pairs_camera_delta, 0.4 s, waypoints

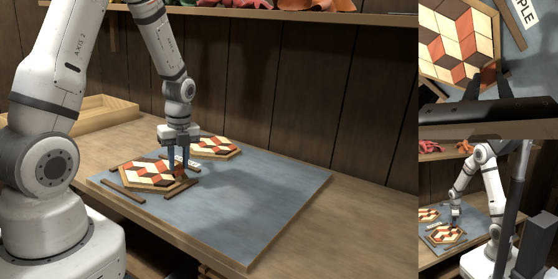R -88 73 933, -4 92 38, 92 -11 37, 29. Base. Camera 495, 4 -93 -37

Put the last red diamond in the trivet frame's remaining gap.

position x=+0 y=+4 z=+2 rotation rx=+0.0 ry=+0.1 rz=+0.1 grip=-29
